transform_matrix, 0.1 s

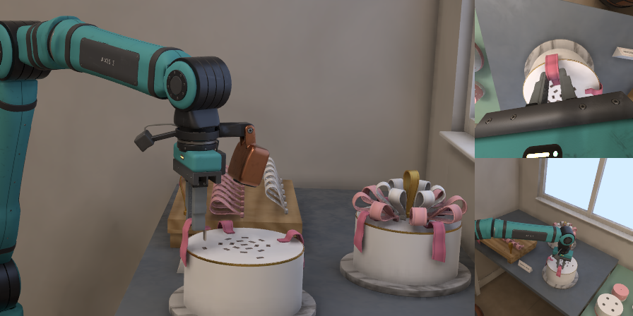R 383 -672 163, 0 0 -100, -3 100 0, 20. Base. Camera 38 -1865 521, 32 93 -20, 95 -32 3
matrix: -0.999 -0.032 0.000 0.383 -0.032 0.999 0.003 -0.672 -0.001 0.003 -1.000 0.163; gripper: 0.020
base: 0.000 0.000 0.000

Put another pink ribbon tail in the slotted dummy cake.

matrix: -0.999 -0.032 0.001 0.383 -0.032 0.999 0.003 -0.672 -0.001 0.003 -1.000 0.143; gripper: 0.018
